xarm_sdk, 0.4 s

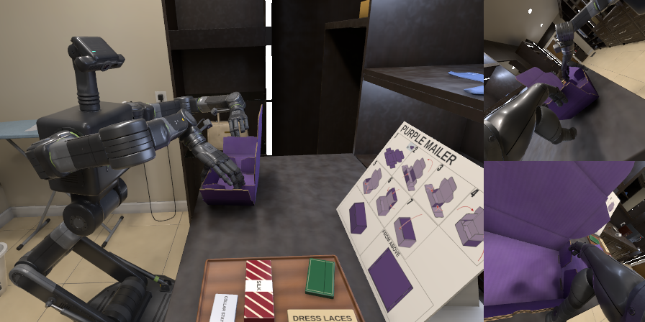R 471 -74 58, 10 -5 -99, 91 -40 11, 96, tips 15 -25 115, 21 123 113, 4 120 117, -12 121 113, -28 114 95. L 480 223 95, 22 -48 -85, -2 87 -50, 54, tips 15 -12 125, 24 -81 125, 6 -81 125, -10 -40 66, -21 -39 59. Base. Camera 665 -903 484, -14 91 -39, 99 13 -4
right.set_servo_cartesian([471.1, -74.0, 58.0, 173.7, 0.0, 66.1])
right.set_gripper_position(850)
right.move_thumb(14.6, -24.9, 115.5)
right.move_index(21.4, 122.6, 113.3)
right.move_middle(3.9, 120.0, 116.7)
right.move_ring(-12.4, 120.5, 112.9)
right.move_little(-27.7, 114.2, 94.8)
left.set_servo_cartesian([480.1, 223.4, 95.2, -149.6, 10.6, -172.8])
left.set_gripper_position(477)
left.move_thumb(15.3, -12.3, 124.6)
left.move_index(23.6, -81.1, 125.4)
left.move_middle(6.0, -81.4, 125.0)
left.move_ring(-9.7, -40.1, 66.4)
left.move_little(-20.7, -39.2, 59.5)
base.move(0.0, 0.0, 0.0)

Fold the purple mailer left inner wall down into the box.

right.set_servo_cartesian([470.9, -73.8, 56.0, 174.1, 0.1, 66.1])
right.move_thumb(15.4, -22.4, 117.2)
right.move_index(21.4, 119.5, 115.3)
right.move_middle(3.8, 119.0, 117.7)
right.move_ring(-12.4, 114.6, 116.9)
right.move_little(-27.7, 112.3, 96.8)
left.set_servo_cartesian([481.1, 179.9, 111.4, -149.6, 10.7, -172.7])
left.move_thumb(15.3, -12.6, 124.6)
left.move_index(23.6, -82.0, 125.9)
left.move_middle(6.0, -81.8, 125.1)
left.move_ring(-9.8, -40.1, 66.7)
left.move_little(-21.3, -38.4, 59.9)
base.move(0.0, 0.1, 0.0)
